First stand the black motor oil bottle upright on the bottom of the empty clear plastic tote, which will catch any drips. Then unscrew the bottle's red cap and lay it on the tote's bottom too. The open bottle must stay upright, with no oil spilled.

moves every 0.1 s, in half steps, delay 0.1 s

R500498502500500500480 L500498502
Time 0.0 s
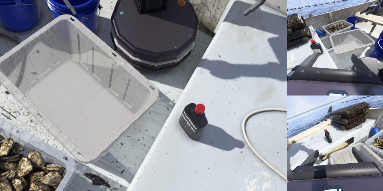C563 R473770488559536428420520444110e437670541 L621761492429551452453516587110e688674581

R513498493
R531500481500500502500
R552500464501502506500
R569500450501502506500
R583498441504502507500
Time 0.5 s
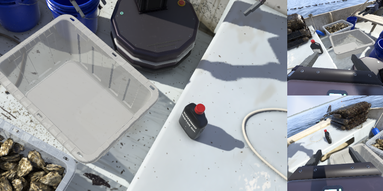C563 R482771482558538428419518445090e437670538 L621761492429551452453516587110e688674581

R593500437504502507500 L500500502
R598500432504502507500
R598500432504502507500
R598498432504502509500
R598498433504502509500
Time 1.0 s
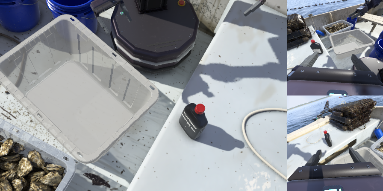C563 R508771463553544428416514447090e439674535 L621761492429551452453516587110e688674581

R598498432504502507500
R598500432504502507500
R598500432504502507500
R598498432504502507500
R596500432504502507500
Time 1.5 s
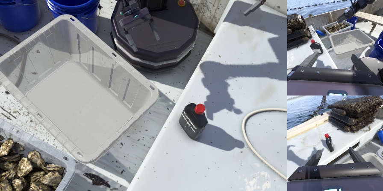C563 R535771443548550428414509449090e449693532 L621761492429551452453516587110e688674581

R596500432504504509500
R598500432504504509500
R598498432504502507500
R594498434504502507500
R588498436502502508500
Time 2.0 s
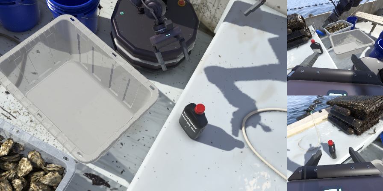C563 R562772424542556429413504452090e471709519 L621761492429551452453516587110e688674581

R578498444501502506500
R566498455503502505500
R550498465
R535498474500500502500
R520498487500500502500
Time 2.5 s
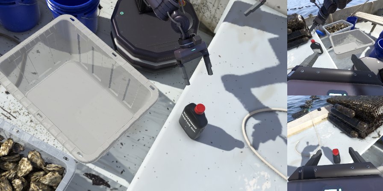C563 R581772410538560429412500453090e495712507 L621761492429551452453516587110e688674581

R505498497
hold
hold
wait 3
R497498503
hold
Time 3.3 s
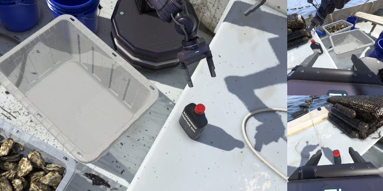C563 R583772409537560429412500453090e498711505 L621761492429551452453516587110e688674581

R496498501
hold
hold
hold
R498506502e506512501 L498508500e499512496
R498522502e507526503 L498522500e499526496
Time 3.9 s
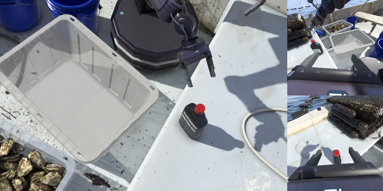C563 R583772409537560429412500453090e498711505 L621761492429551452453516587110e688674581

R498538502e506536501 L498536502e499538496
R498544500e508540498 L498546502e497546497
R498544500e507540496 L498546500e497548495
R498542500e505540497 L498542500e499544496
R498540500e505540497 L498540502e499544496
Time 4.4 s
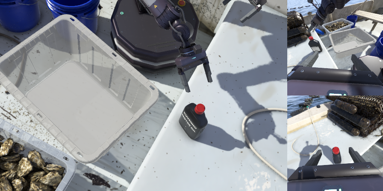C563 R583784409537560429412500453090e499721506 L621773492428551452453516587110e688684581

R498538502e504540499 L498538502e500542498
R498536502e504540499 L498536500e500542498
R498538502e503540497 L498538500e500542498
R498538502e503540497 L498540502e499542496
R498532500e502538498 L498532500e500538500
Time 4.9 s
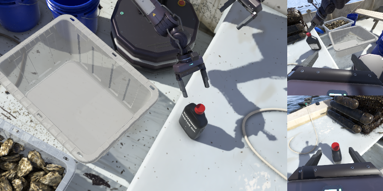C563 R583795409537560430412500453090e499732506 L621784492429551452453516587110e688695581

R498518500e500534498 L498518500e502530502
Re500516498
hold
R498498500
hold
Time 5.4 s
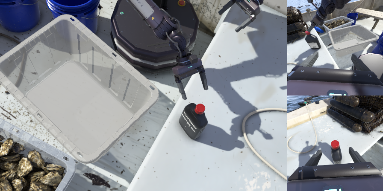C563 R583798409537560429412500453090e498738506 L621787492429551452453516587110e688701582

hold
hold
hold
Re498510498 L498498500e502506502
R498498502e495518497 Le503510503
Re493522497 Le503512505
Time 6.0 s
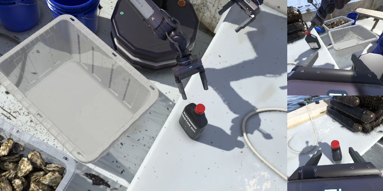C563 R583799409537560430412500453090e498739506 L621788492429551452453516587110e689701582

R498496500e493522497 Le504514507
Re493528495 L498496502e504516509
Re491532496 Le504518509
Re491534496 Le504520509
R498496500e493534495 Le502522510
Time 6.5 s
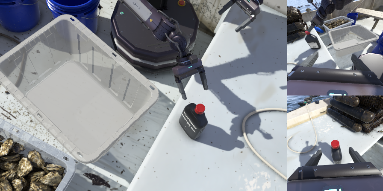C563 R583799409537560429412500453090e495746505 L621788492429551452453516587110e690705584

Re495534495 L498498500e502524510
Re495534495 Le502524510
Re495534495 Le502524510
Re497536495 Le502524510
Re499538494 Le502524510
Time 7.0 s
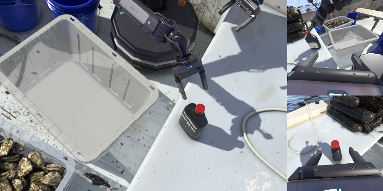C563 R583798409537560429412500453090e492756504 L621787492429551452453516587110e691711588

R498500500e499534496 L498500500e502524508
Re501528496 Le501520506
Re501522496 Le501518504
Re502518498 L498500502e501516504
Le500510502
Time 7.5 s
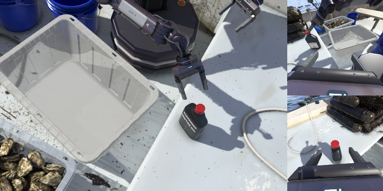C563 R583799409537560429412500453090e491765503 L621788492429551452453516587110e691716591

hold
hold
hold
hold
R506510490
R514520479
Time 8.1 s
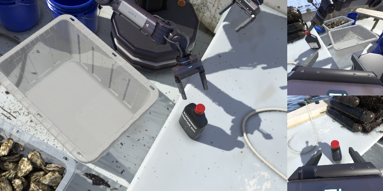C563 R583798409537560429412500453090e491766503 L621788492429551452453516587110e691717592

R518526469
R519532465
R519530467
R516526472500500500460
R511520477500500500460
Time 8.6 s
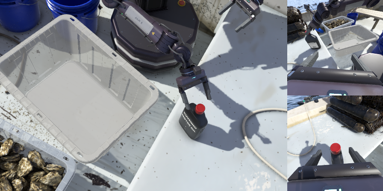C563 R588806400537560430412500453090e500765499 L621788492429551452453516587110e691717592

R508516480500500498460
R505514487
R504508491500500500460
R501504496500500500460
R500500500500500500460
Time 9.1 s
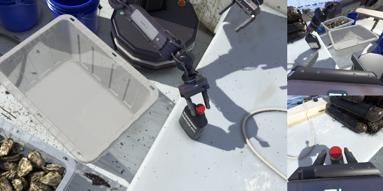C563 R591811395537560430412500453052e506763496 L621788492429551452453516587110e691717592

R498498502500500500460
R498498502500500500460
R498498500500500500490
R498498500500500500490
R498498500500500500490
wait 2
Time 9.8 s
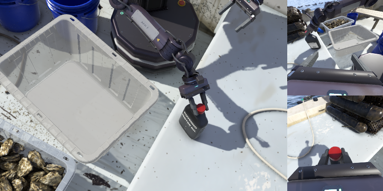C563 R591811395537561430412500453039e507763496 L621788492429551452453516587110e691717592

R481484508
R460470515498500500500
R439462520498498498500e436510518
R422462525500496498500e424510527
R403474534500494500500
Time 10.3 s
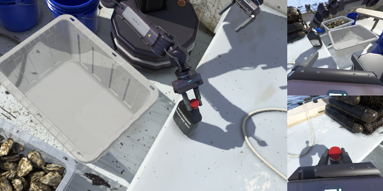C563 R581805398538560430412500452039e497764499 L621788492428551452453516587110e691717592

R393488536498494500500
R387500537500494500500
R385506537500492500500
R385510537500492500500
R387510537500492500500e419464549
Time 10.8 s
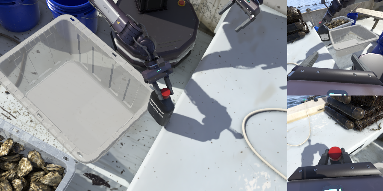C563 R555804407542560432415500447039e471761510 L621788492429551452453516587110e691717592

R387510537500492498500
R387510537500492500500
R387510537500494500500
R387510537500494500500
R389510537500492500500
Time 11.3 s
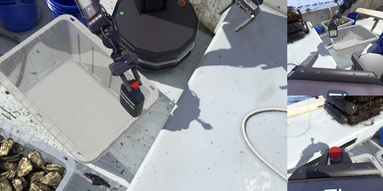C563 R521807418547560435419500441039e449747523 L621788492429551452453516587110e691717592

R387510537500492500500
R387510537500494500500
R388510539498494500500
R388510539498492500500
R390510539500492502500
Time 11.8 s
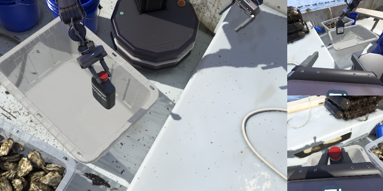C563 R489811429552559439424500435039e438722528 L621788492429551452453516587110e691717592

R392510538500492502500
R392508538498492500500
R390510538498494500500
R391518536500494500500
R401532532500494500500
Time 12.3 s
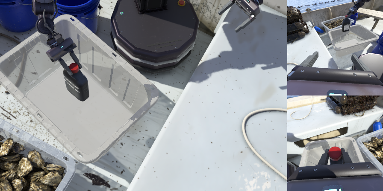C563 R459814439556560443429500430039e438710523 L621788492429551452453516587110e691717592

R414546529498496500500
R440556523498496500500
R468558513
R487550505
R495536503
